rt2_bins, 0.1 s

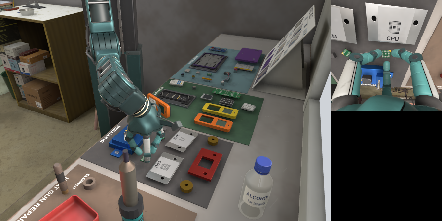R 431 183 28, 0 0 -100, 64 -77 0, 27, tips 0 -22 152, 19 11 152, -19 11 152. Base. Camera 982 251 518, -85 -2 -53, -2 100 0

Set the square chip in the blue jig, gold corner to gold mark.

0 128 128 125 128 128 128 207 128 128 128 128 128 128 128 128 128 128 128 128
